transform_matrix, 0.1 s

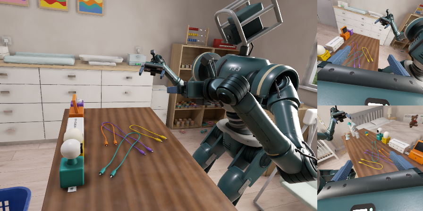R 332 -344 266, 51 81 -29, 85 -52 5, 110. L 413 157 315, 2 -96 -27, -100 -1 -1, 110. Base. Camera 786 730 476, -41 -85 -32, -91 41 9
right matrix: 0.114 0.854 0.508 0.332 0.276 -0.518 0.810 -0.344 0.954 0.048 -0.295 0.266; gripper: 0.110
left matrix: -0.009 -1.000 0.018 0.413 -0.266 -0.015 -0.964 0.157 0.964 -0.014 -0.266 0.315; gripper: 0.110
base: 0.000 0.000 0.000

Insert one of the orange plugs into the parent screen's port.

right matrix: 0.114 0.854 0.507 0.332 0.276 -0.518 0.810 -0.344 0.954 0.048 -0.295 0.266
left matrix: -0.010 -1.000 0.018 0.413 -0.266 -0.015 -0.964 0.157 0.964 -0.014 -0.266 0.315
base: 0.037 0.026 -0.042
